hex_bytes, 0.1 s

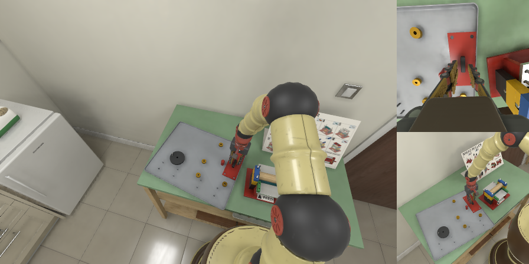R 210 914 508, 0 100 0, 89 0 -45, 28. Base. Camera 974, 0 79 62, 100 0 0

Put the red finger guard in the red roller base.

8108068657E680D800FFC800800800
